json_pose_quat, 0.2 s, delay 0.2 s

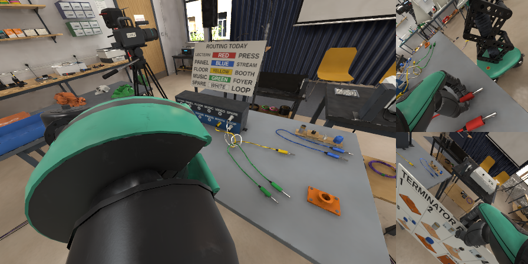R 582 -330 372, -6 0 -100, 71 70 -4, 0, tips 15 40 125, 21 53 126, 5 51 123, -12 47 122, -27 49 108. L 34 624 15, -3 -2 -100, -43 90 0, 12, tips 15 -33 125, 24 -59 126, 6 -60 126, -10 -40 66, -21 -39 60. Base. Head 69 37. Camera 72 81 480, 23 74 -63, 93 -36 -9
{"right": {"position": [0.582, -0.330, 0.372], "rotation": [0.029, -0.386, -0.922, 0.012], "gripper": 0.000, "thumb": [0.015, 0.040, 0.125], "index": [0.021, 0.053, 0.126], "middle": [0.005, 0.051, 0.123], "ring": [-0.012, 0.047, 0.122], "little": [-0.027, 0.049, 0.108]}, "left": {"position": [0.034, 0.624, 0.015], "rotation": [0.019, 0.222, -0.975, 0.007], "gripper": 0.012, "thumb": [0.015, -0.033, 0.125], "index": [0.024, -0.059, 0.126], "middle": [0.006, -0.060, 0.126], "ring": [-0.010, -0.040, 0.066], "little": [-0.021, -0.039, 0.060]}, "base": [0.000, 0.000, 0.000], "head": [1.204, 0.652]}

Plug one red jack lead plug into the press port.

{"right": {"position": [0.582, -0.330, 0.373], "thumb": [0.015, 0.072, 0.108], "index": [0.019, 0.030, 0.115], "middle": [0.005, 0.044, 0.120], "ring": [-0.011, 0.041, 0.119]}, "left": {"position": [0.033, 0.625, 0.014], "rotation": [0.020, 0.223, -0.975, 0.006], "gripper": 0.000, "thumb": [0.017, -0.054, 0.117], "index": [0.022, -0.050, 0.122], "middle": [0.005, -0.052, 0.121], "ring": [-0.010, -0.040, 0.063], "little": [-0.020, -0.039, 0.057]}, "head": [1.203, 0.651]}
